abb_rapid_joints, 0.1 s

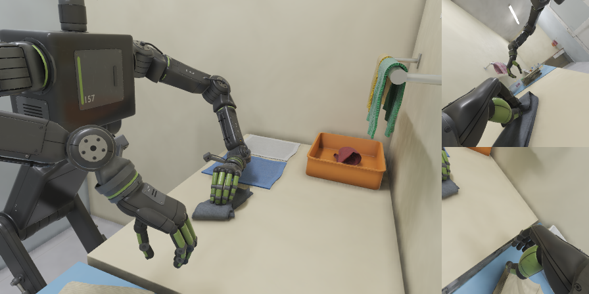R joints 100 70 -116 118 -116 39 -147, 456 -256 929, 1 0 -100, 89 45 1, 34, tips 15 22 124, 21 71 125, 4 71 126, -12 72 121, -27 73 109. L joints 60 51 -105 89 14 45 39, 403 82 849, 9 -73 -68, -7 67 -74, 2, tips 15 -36 126, 20 -51 126, 3 -53 126, -13 -47 122, -27 -49 110. Torso joints 441. Base. Camera 712 -644 1293, -36 87 -34, 92 40 5
T_ROB_R: MoveAbsJ [99.5,70.0,-116.4,118.1,-116.1,39.5,-146.5], vmax, fine, tool0;
T_ROB_R: g_MoveTo 34.4;
T_ROB_R: Set_thumb [15.1,21.9,124.3];
T_ROB_R: Set_index [20.9,71.2,125.2];
T_ROB_R: Set_middle [3.9,71.3,125.6];
T_ROB_R: Set_ring [-12.4,71.8,121.4];
T_ROB_R: Set_little [-27.2,73.3,108.7];
T_ROB_L: MoveAbsJ [60.4,51.0,-105.5,88.8,14.2,45.1,39.5], vmax, fine, tool0;
T_ROB_L: g_MoveTo 1.6;
T_ROB_L: Set_thumb [14.8,-35.5,125.6];
T_ROB_L: Set_index [19.7,-51.2,125.7];
T_ROB_L: Set_middle [3.0,-53.0,126.2];
T_ROB_L: Set_ring [-12.6,-47.3,121.6];
T_ROB_L: Set_little [-27.1,-49.0,109.6];
Set_torso [440.9];
Set_base [0.0,0.0,0.0];

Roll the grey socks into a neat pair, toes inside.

T_ROB_R: Set_thumb [14.9,22.0,124.3];
T_ROB_R: Set_index [20.9,70.8,125.6];
T_ROB_R: Set_middle [3.9,71.4,125.7];
T_ROB_R: Set_ring [-12.4,72.3,121.4];
T_ROB_R: Set_little [-27.1,73.5,108.7];
T_ROB_L: MoveAbsJ [61.0,50.7,-106.2,87.7,13.1,47.1,40.5], vmax, fine, tool0;
T_ROB_L: g_MoveTo 0.0;
T_ROB_L: Set_thumb [17.3,-58.0,117.6];
T_ROB_L: Set_index [19.9,-39.8,121.7];
T_ROB_L: Set_middle [4.1,-46.8,123.4];
T_ROB_L: Set_ring [-12.4,-46.7,121.3];
T_ROB_L: Set_little [-27.5,-49.4,109.6];
Set_base [0.0,0.1,0.0];
